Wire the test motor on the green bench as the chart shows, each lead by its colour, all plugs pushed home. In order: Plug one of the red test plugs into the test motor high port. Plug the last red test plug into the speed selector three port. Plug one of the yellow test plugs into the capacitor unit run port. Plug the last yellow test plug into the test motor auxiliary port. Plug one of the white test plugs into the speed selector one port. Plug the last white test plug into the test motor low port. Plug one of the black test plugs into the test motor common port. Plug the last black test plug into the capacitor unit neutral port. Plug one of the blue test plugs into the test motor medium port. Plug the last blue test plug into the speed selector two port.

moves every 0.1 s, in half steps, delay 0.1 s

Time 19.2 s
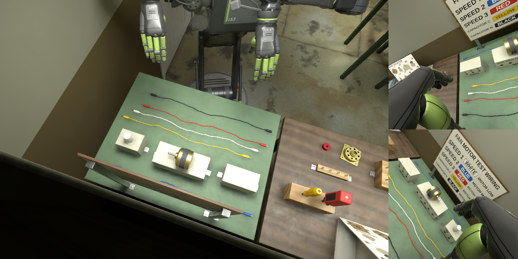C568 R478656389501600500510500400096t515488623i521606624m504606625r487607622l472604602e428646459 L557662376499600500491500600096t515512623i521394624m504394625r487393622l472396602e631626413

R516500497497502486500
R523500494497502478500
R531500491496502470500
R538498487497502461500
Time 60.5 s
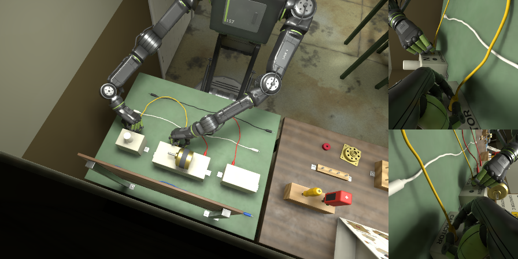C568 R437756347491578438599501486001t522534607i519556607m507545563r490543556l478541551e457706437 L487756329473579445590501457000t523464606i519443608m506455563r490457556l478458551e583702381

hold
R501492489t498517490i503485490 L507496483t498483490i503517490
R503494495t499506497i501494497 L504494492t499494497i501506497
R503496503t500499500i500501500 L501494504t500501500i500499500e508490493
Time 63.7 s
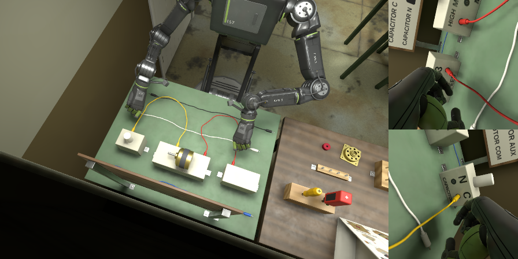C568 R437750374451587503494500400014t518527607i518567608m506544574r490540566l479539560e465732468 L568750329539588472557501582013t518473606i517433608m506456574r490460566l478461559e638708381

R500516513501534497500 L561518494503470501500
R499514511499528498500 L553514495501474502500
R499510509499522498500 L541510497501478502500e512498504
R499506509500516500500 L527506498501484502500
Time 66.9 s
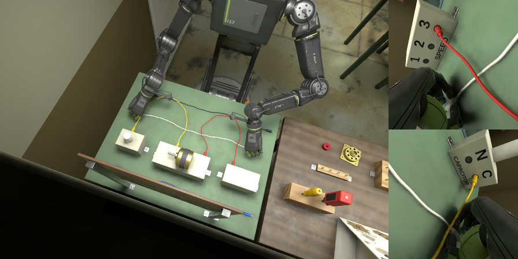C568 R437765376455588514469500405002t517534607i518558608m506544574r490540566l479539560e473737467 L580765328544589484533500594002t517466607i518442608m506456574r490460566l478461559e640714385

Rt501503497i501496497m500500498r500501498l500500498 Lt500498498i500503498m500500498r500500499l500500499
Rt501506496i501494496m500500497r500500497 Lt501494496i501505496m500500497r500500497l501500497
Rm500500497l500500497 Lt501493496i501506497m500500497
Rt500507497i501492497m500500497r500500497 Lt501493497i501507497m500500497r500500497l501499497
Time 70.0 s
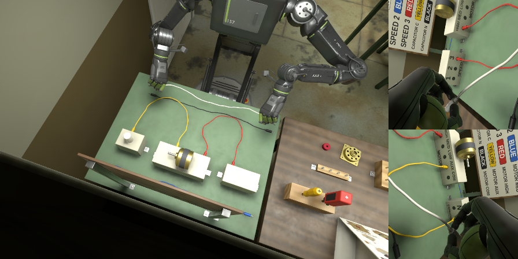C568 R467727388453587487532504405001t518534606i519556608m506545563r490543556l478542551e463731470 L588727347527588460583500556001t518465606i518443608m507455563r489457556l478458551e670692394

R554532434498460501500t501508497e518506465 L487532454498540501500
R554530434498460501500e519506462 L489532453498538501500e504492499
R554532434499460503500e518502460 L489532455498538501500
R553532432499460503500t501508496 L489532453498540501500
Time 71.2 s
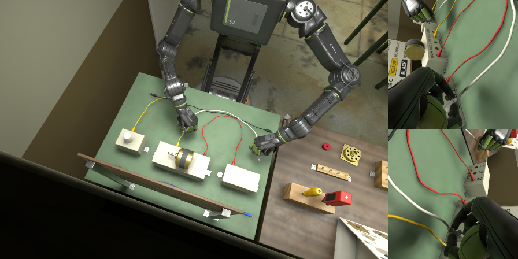C568 R501748345473585455591508460002t518534606i519556608m506545563r490543556l478542551e473727443 L579748316489586450598501479001t518465606i518443608m507455563r489457556l478458551e659695386

R504528456498488501500 L484528465498512501500i501506497
R497522472 L489520474t500497499i500504498
R492512484 L492512484i500504498m500500501l501501500
R494508489t500506497i501494496 L494506489497500499500r500500501l501501501
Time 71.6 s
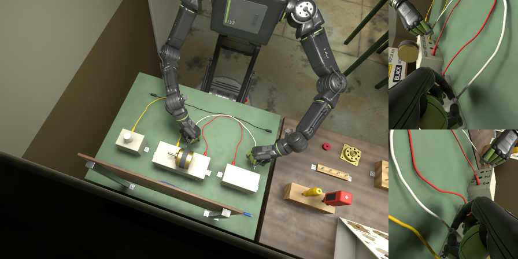C568 R503754334477585452595509470002t518534606i519556608m506545563r490543556l478542551e477724435 L576755308483585451595501469001t518466606i518443608m507455563r489457556l478458551e649700382

R496502495t500503499i501495498 L496502495m500501502
R497500499m500500501r500500501l501499501
Rm500500502
Rr500500501
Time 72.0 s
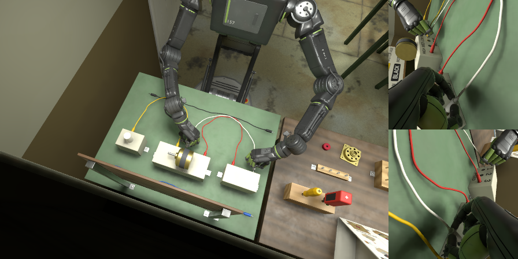C568 R503756332477584452595509470002t518534607i519556609m506545563r490543556l478542551e478723433 L575756306483585450595500469001t518466607i518443608m507456565r490457557l478459552e647701381

hold
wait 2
R497498503
hold
hold
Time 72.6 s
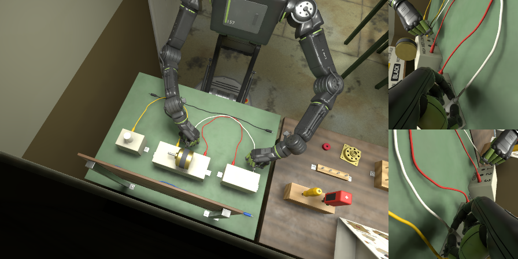C568 R502756332477584452595509470002t518534607i519556609m506545564r490542557l479541552e478723433 L575756306483585450595500469001t518466607i518443608m507456565r490457557l478459552e647701381

hold
R500500500501502497500 L497500499502504499500
R503502497503504497500 L494502496506508498500
R504502492 L490502495
R501504489 L489504493
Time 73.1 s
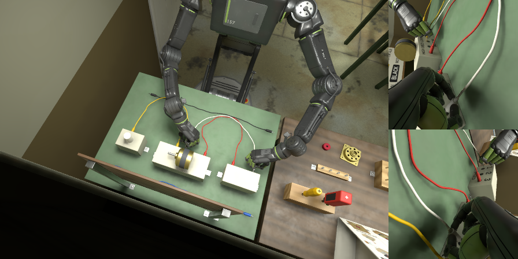C568 R503756331477585453595508468002t518534607i519556609m506545564r490542557l479541552e479722432 L574757305482586452594500466001t518466607i518443608m507456565r490457557l478459552e643701379

R499502492 L492502494
R498500494 L494498496
hold
Lr500501501
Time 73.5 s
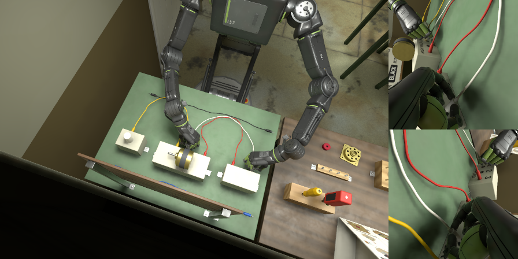C568 R503757329477585453595508468002t518534607i519556609m506545564r490542557l479541552e480722431 L573758304482586453594500466001t518466607i518443608m507456565r490457557l478459552e641701379

Lt500495498i501505497m500499499r500501500
Li501506497r500500499l500500499
Rt501505498i501495496m500500501r500500501l500500501 Lt501492496i502508495
R498496501498500501500t501509496i501492494 L497496499496500501500t501485492i503514491m500500501r500499500l501500500
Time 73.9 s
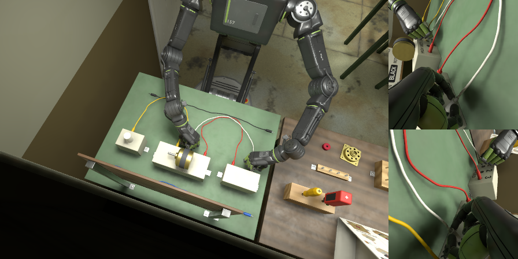C568 R503757329477585453595508468002t518534607i519556609m506545564r490542557l479541552e480721431 L573758304482586453594500466002t518466607i518443608m507455564r490458557l478459552e641701379

R498496501494498502500t501511495i502489493m501500500r499500500l500500499 L497496497494502502500t502478486i504520485l501500501
R496494499491496503500m500500499r500500499 L498496494491504505500i504520485m500500499l500499500
R495494497487494504500m500500498r500501498 L498492494487504506500t502477486r500500499
R495492497485494505500t501514493i503487492 L497490492483504506500
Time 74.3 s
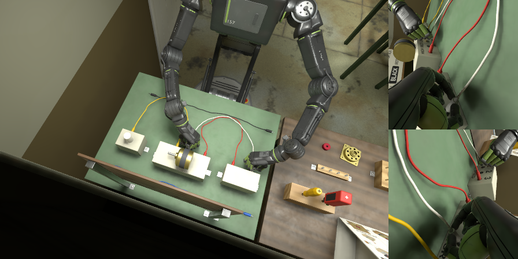C568 R503757329477583449595508470002t518534607i519556608m506545564r490542557l478541552e480723432 L573758303479584449593501464001t519466607i519443607m507455564r490457557l478458552e642703380

R494490496485496505500t501516491i503485490 L497488491485504505500i504521485l500500499
Rt501518490i504483489 L499488492491502503500
Rt501520488i504481487
R497496499498500501500t501522486i504480485
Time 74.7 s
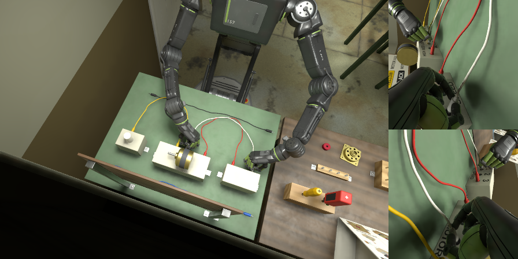C568 R503756328476578442596508472002t519534607i519556608m506545563r490543556l478541551e479724434 L573757302476579443592501461001t521465607i519443608m507455563r490457556l478458551e643704381

Rt502523485i505479483
R498496501
Rt501523485
hold
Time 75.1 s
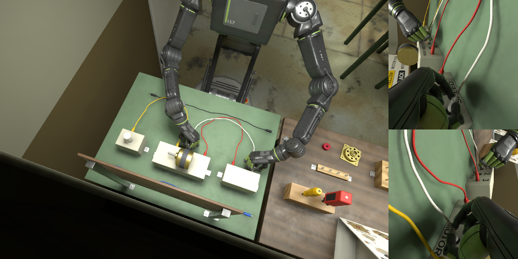C568 R502756328476578442596508472001t519534607i519556608m506545563r490543556l478541551e479724434 L573757302476579444592501461000t521465607i519443608m507455563r490457556l478458551e643704381

hold
R496496499497498499500 L498492494498500501500
R492496494497494499500 L499490490498502501500
R491496490500492500500 L497490486498504501500
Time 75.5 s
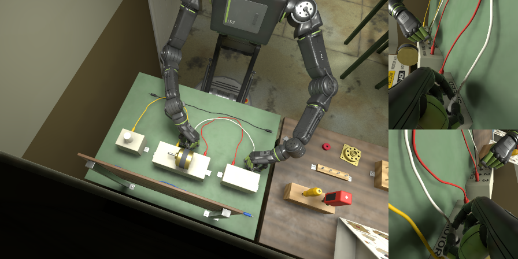C568 R502756328477577441596508474001t519534607i519556608m506545563r490543556l478541551e479724434 L573757302475579444592501460001t521465607i519443608m507455563r490457556l478458551e643704381

R489496487500492500500 L496490482
R489496485498492501500 L496492480498502501500t498478485m500500499r500499499
R488496483498492501500 L495492478498502501500
R488496483 L496492480498502501500
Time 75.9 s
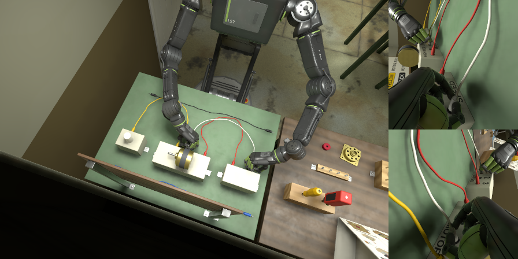C568 R502756326482578440598508481001t521534607i519556607m506545563r490543556l478541551e479721431 L572756301473579445590501457000t522464607i519443608m507455563r490457556l478458551e639704379

R489496485i504479486 L496492482
hold
R491496490497500499500
hold
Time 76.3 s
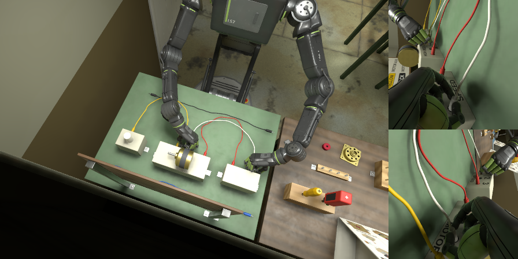C568 R502756326483578439598508482001t522534607i519556607m506545563r490543556l478541551e479720430 L572756300473579445590501456000t522464607i519443608m507455562r490457556l478458551e638703378

hold
R491496492t499522486i504480487 Lt498480486i504521485
R493498498t498511494i501490494 L497494497t498490494i502511494
R497498503t500499500i500499500 L499494503t500501500i500501500
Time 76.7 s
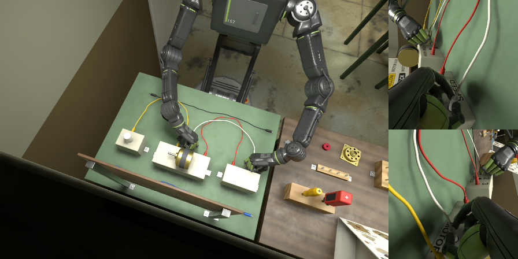C568 R502756326483577439598508482001t521534607i519556607m506545563r490543556l478541551e479721431 L572756300473579444590500457000t522464607i520443608m507455562r490457556l478458551e638703379

R497494505t500497500i500502500 L499490504t500502500i500498500
R500488506t500495500i500504500 L500484506t500504501i498496500
R503472514t499492501i500510500m500499503r500499502l500499502 L503470514t498508500i498490500m500501503r500502502l501501502e522486501
R505458528t497494501i499509500m500500506r500498504l501497503 L509456527t496507500m500501506r500501504l500501503e538480506
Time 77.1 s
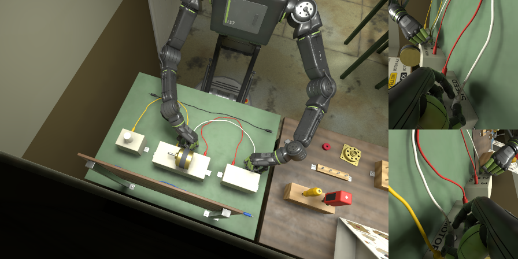C568 R502753326483577439598508482009t521529607i519561607m506544564r490543557l478541552e478721432 L572753301473578444590501457008t522470607i519438608m507455563r490457556l478458551e642702379

R507448553502506499500t497498499m500500506r500497504l500498505 L518446547500494500500t496504499i498495500m500500507r500502507l501502506e564476521
R505448572502514499500i499501500m500500506r500499505e479522545 L522448566502486499500t497500499m500500506l500501504e580474530
R490462571504524499500t499501499m500499505r500499504l501500503 L523464562502476499500m500500506r500500504l500500503e571472531
R473482559503532497500r500500504l501500502 L518482547504470499500r500500502l500500502
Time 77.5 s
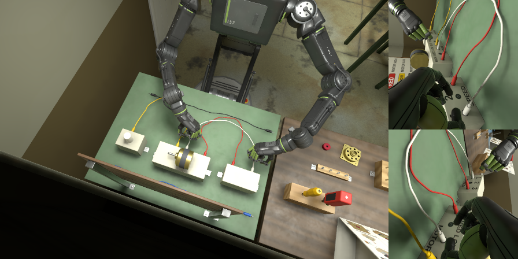C568 R503744338478578441596508475014t518527606i517567607m506544571r490540562l478539556e474724438 L576744310477579443593500464013t518473606i517433608m507456571r490459563l478460556e654698383

R464494550503536497500t499500500m500500502r500500502l501500502 L514492535506466498500r500500502
R463496548505536496500r500500502 L513494532504464501500
R463494548505538496500l500500501 L513494534504464501500r500500501l501500501
R464494550503538497500l500500501 L514496535504464501500r500501501
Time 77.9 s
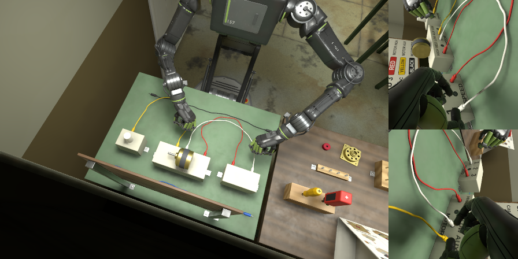C568 R494743350465580452585506447013t517527606i517566607m506543574r490540566l479539559e471730451 L581743319494581441600501491013t518473606i517433608m507456574r490459565l478460558e665692389

R464494550501536497500 L514494535504464501500
R464496550503536497500 L516494535504464501500l500501501
R463496548503536497500 L515494533504464499500
R463496548503536497500e512516530 L516496530504464499500
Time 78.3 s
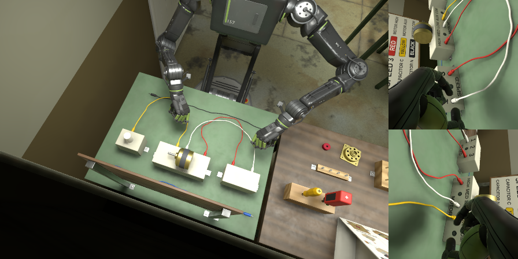C568 R486742361456582464568504426013t517527606i517566607m506543574r490540566l479539559e471733459 L585742326509583444598501517013t518473606i517433608m507456574r490460566l479461559e669693393

R466496549501538497500e514516529 L514496531504462501500
R466498549501538497500e510514530 L517496532504462501500
R464502550501536497500e508514529 L515500533503464501500
R463506548501536496500e510514530 L515506533503464501500
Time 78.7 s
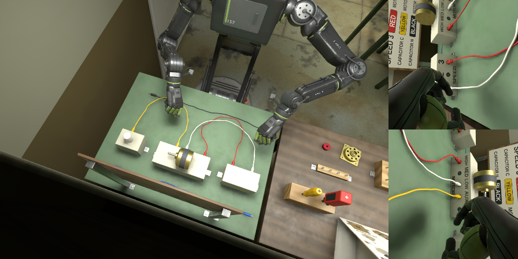C568 R478742371450584478545503411013t517527606i517566607m506543574r490540566l479539559e473737466 L589742332523584451590501543013t518473606i517433608m507456574r490460566l478461560e670695395

R463512548501536496500e513514532 L515512533505464503500
R464516550501536496500e516512535 L515514533503464503500
R466518549501538497500 L515518533503464501500
R466518549501538497500 L516518535503464501500
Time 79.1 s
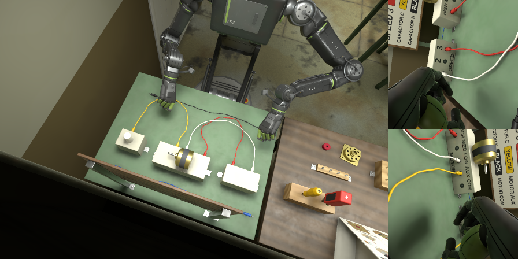C568 R471745382449586492519502402013t517527606i517566607m506543574r490540566l479539559e476740473 L593746339533586461576501565013t518473606i517433608m507456574r490460566l478461560e669699397

R466520549499536496500 L516518535503464501500
R464520550499536496500 L517518532503464501500
R464520550499536496500 L515520533503464501500
R465518547499536496500 L517518532503464501500
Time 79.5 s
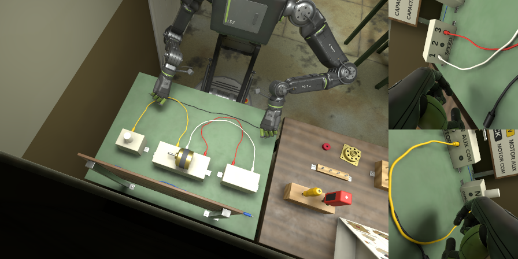C568 R463750393452587505492501400013t517527606i517566607m506543574r490540566l479539559e480742481 L597750347540588473555500583013t518473606i517433608m507456574r490460566l478461560e666705398

R468516544499532498500 L514516529503468503500
R473514539499528498500 L513514525501474502500
R480512530499522498500 L509510520501480502500
R486508521500516500500 L508508516500484500500
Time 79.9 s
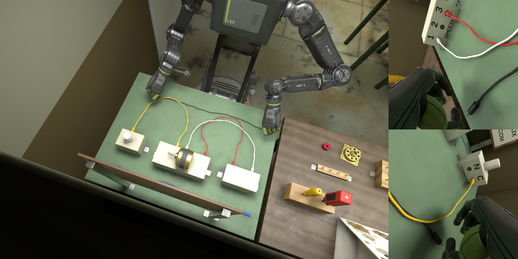C568 R458753400455589513473500404013t517527606i517566607m506543574r490540566l479539559e483743485 L600753352542589482539500592013t518473606i517433608m507456574r490460566l478461560e664709399

R492502513
R497500505500502500500
hold
L501498502
hold
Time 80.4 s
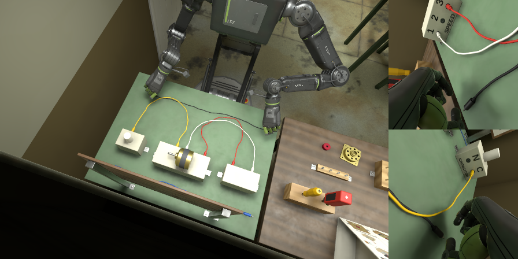C568 R457754402456589515468501405013t517527606i517566607m506543574r490540566l479539559e484743487 L601754353543589484534500594013t518473606i517433608m507456574r490460566l478461560e663710399

hold
hold
R500498500
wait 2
R501498502
hold
R501508502 L499508503
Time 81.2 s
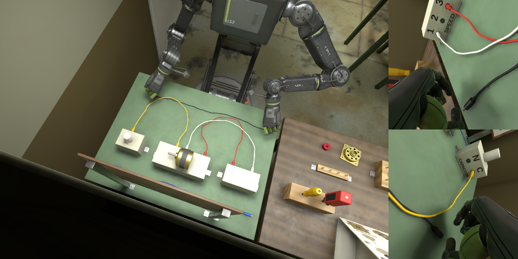C568 R457754402456589515468501405013t517527606i517566607m506543574r490540566l479539559e484743486 L601754353543589484534500594013t518473606i517433608m507456574r490460566l478461560e664710399

R503524501 L499524503501498502500
R503538501498498501500 L499538504e497506503
R503542501 L499544504
R501536502500498500500 L499536503
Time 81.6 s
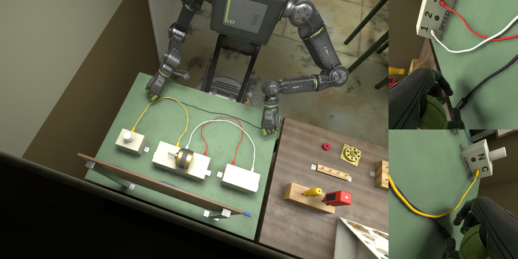C568 R457760402456589515469500405013t517527606i517566607m506543574r490540566l479539559e485743488 L600760354543589485533500594013t518473606i517433608m507456574r490460566l478461560e663711400

R501524502 L499524503
R501512502 L501512502500500500500
R500504500
hold
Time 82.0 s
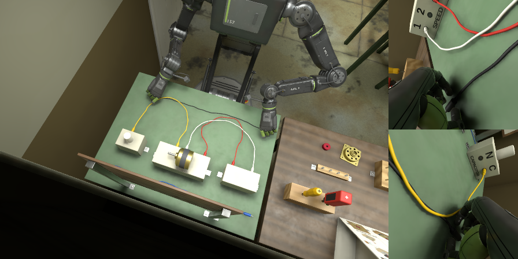C568 R457765402456589514469500405013t517527606i517566607m506543574r490540566l479539559e486744491 L600765353543589485533500594013t518473606i517433608m507456574r490460566l478461560e663713401

hold
Rt500505500i500496501 Lt500495500i501505500
hold
R501498502i500495500 L499498503i501505500
Rt500502500i500495500 Li500505500
